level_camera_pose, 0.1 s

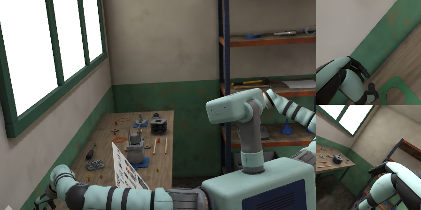R 389 561 1710, -29 85 44, -10 -48 87, 81, tips 13 -10 103, 18 89 104, 3 90 105. L -492 792 1255, 0 100 0, 100 0 -9, 8, tips 14 -25 90, 15 -54 92, 5 -36 62. Base. Camera 886, -2 28 96, 100 7 0
R597640677471585544490452587081t500500500i500500500m500500500 L377698564500600500600500491008t500500500i500500500m500500500 B500500500

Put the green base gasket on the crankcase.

L376702561500600500599500486019t499508501i498493500
